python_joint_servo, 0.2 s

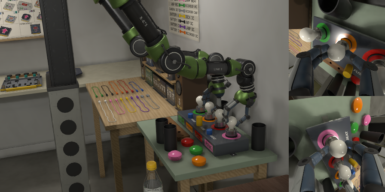R joints -5 25 58 -3 -71 -165, 569 -168 124, -46 8 -88, -87 15 47, 37, tips 0 -26 146, 12 28 147, -12 28 147. L joints -23 27 56 10 -75 124, 565 48 126, -10 46 -88, 20 -86 -47, 38, tips 0 29 146, 12 -27 147, -12 -26 147. Torso joints 815. Base. Camera -149 -1471 713, 24 92 -30, 96 -27 -6
right.servo_j([-0.086, 0.443, 1.006, -0.055, -1.244, -2.872])
right.gripper.move(0.037)
right.move_thumb(0.000, -0.026, 0.146)
right.move_index(0.012, 0.028, 0.147)
right.move_middle(-0.012, 0.028, 0.147)
left.servo_j([-0.409, 0.463, 0.979, 0.174, -1.318, 2.169])
left.gripper.move(0.038)
left.move_thumb(0.000, 0.029, 0.146)
left.move_index(0.012, -0.027, 0.147)
left.move_middle(-0.012, -0.026, 0.147)
torso.move(0.815)
base.move(0.000, 0.000, 0.000)

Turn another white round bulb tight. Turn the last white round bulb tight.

right.servo_j([-0.077, 0.439, 1.010, -0.077, -1.252, -2.758])
right.gripper.move(0.021)
right.move_thumb(0.000, -0.020, 0.144)
right.move_index(0.012, 0.022, 0.145)
right.move_middle(-0.012, 0.023, 0.146)
left.servo_j([-0.413, 0.451, 0.996, 0.185, -1.342, 2.069])
left.gripper.move(0.023)
left.move_thumb(0.000, 0.023, 0.144)
left.move_index(0.012, -0.022, 0.146)
left.move_middle(-0.012, -0.022, 0.146)
